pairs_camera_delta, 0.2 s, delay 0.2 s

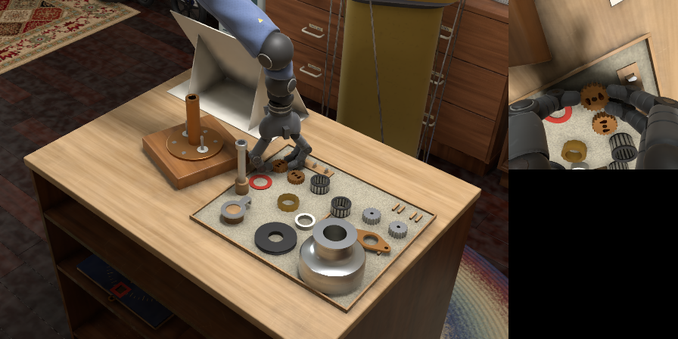R 68 -5 1879, 1 81 59, 94 -21 28, 37, tips 0 -30 158, 15 29 160, -15 29 160. Base. Camera 1175, 0 -78 -62

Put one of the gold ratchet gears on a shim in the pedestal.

position x=-25 y=-55 z=-18 rotation rx=+0.0 ry=-1.4 rz=-1.2 grip=-15 thumb thumb_x=+0 thumb_y=+7 thumb_z=-2 index index_x=+0 index_y=-7 index_z=-2 middle middle_x=+0 middle_y=-6 middle_z=-2 | base forward=+0 left=+0 turn_left=+0.0
